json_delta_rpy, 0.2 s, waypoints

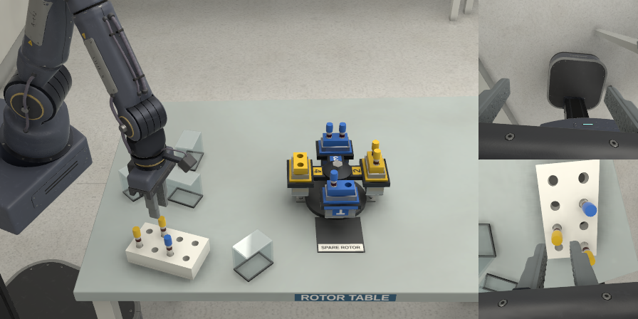R 23 -489 122, 0 0 -100, -99 -10 0, 26. L 434 186 362, 0 0 -100, 0 -100 0, 110. Base. Camera -719 -1106 1015, 67 38 -64, 45 -89 -5

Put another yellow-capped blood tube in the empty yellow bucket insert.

{"right": {"position": {"x": 0.8, "y": -0.4, "z": -0.5}}, "left": {"position": {"x": 0.1, "y": 0.0, "z": 0.0}}, "base": {"forward": 0.1, "left": -0.1, "turn_left": 0.0}}
